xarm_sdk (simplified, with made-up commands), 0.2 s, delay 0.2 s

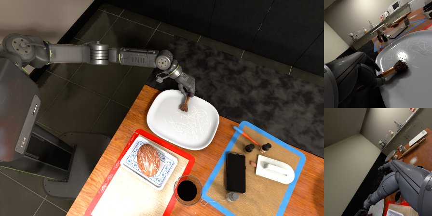R 505 -297 295, 29 95 9, 96 -29 -3, 81, tips 13 -10 103, 18 89 104, 3 90 105, -11 90 102, -24 88 86. L 667 263 41, 20 -26 -94, -89 36 -29, 10, tips 13 -24 104, 13 -56 104, 5 -36 62, -8 -34 54, -18 -33 50. Camera 600 -218 924, -5 42 -91, 100 7 -2
right.set_servo_cartesian([505.4, -297.0, 294.8, -17.4, -84.6, -89.3])
right.set_gripper_position(850)
right.move_thumb(12.5, -10.3, 103.3)
right.move_index(17.8, 89.0, 104.3)
right.move_middle(3.3, 89.6, 105.3)
right.move_ring(-10.6, 89.9, 102.2)
right.move_little(-23.6, 87.8, 85.8)
left.set_servo_cartesian([666.7, 263.4, 40.7, -163.0, -9.1, -114.6])
left.set_gripper_position(108)
left.move_thumb(12.8, -23.5, 103.8)
left.move_index(13.3, -56.3, 104.3)
left.move_middle(5.2, -36.3, 61.6)
left.move_ring(-8.1, -33.9, 54.4)
left.move_little(-18.2, -32.9, 49.6)

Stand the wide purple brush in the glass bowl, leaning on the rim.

right.set_servo_cartesian([505.3, -296.9, 294.8, -16.7, -84.6, -90.0])
left.set_servo_cartesian([667.4, 262.0, 30.2, -163.1, -9.2, -114.4])
left.set_gripper_position(74)
left.move_thumb(12.8, -26.4, 105.0)
left.move_index(13.0, -54.3, 105.6)
left.move_ring(-8.3, -33.9, 55.3)
left.move_little(-18.1, -32.9, 50.5)
